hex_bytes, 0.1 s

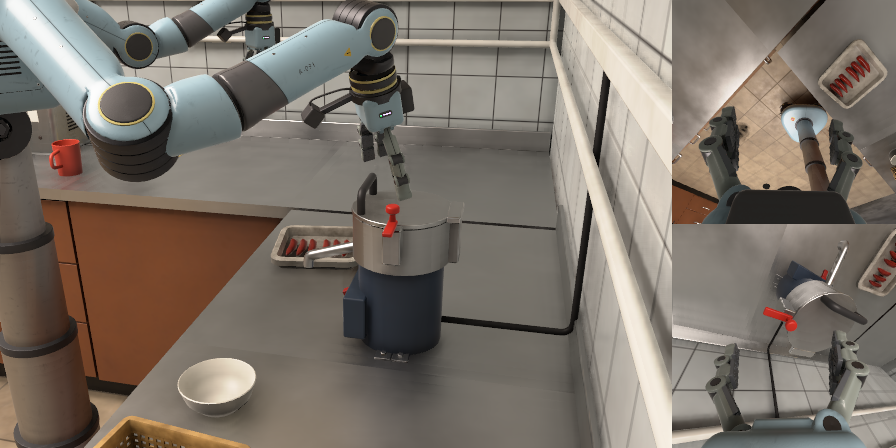R 75 315 953, 17 95 25, -26 -20 95, 104. L -184 313 1658, 0 100 0, 51 0 -86, 104. Camera 659, -1 38 93, 100 2 0

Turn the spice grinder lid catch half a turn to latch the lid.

7F582D8377FA7F3815002800801800800800800000
